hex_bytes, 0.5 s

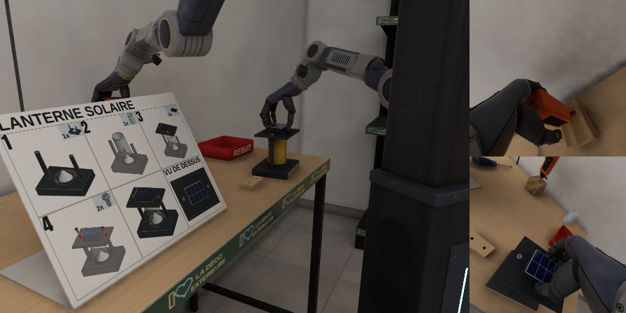R 131 211 1117, 0 100 0, -92 0 39, 44, tips 15 16 124, 20 75 125, 4 75 125, -13 75 122, -28 70 110. L -361 178 1124, -5 100 -2, 88 4 -47, 63, tips 15 -8 125, 21 -86 125, 4 -85 125, -12 -85 122, -27 -88 109. Base. Camera 352, 0 26 96, 100 0 0

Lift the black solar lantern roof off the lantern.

8047F5757800800800B177EC8097FF8008008008008008008077F97F380080080080080080080080080058E800800800800800800800800800800800800800800800800800800
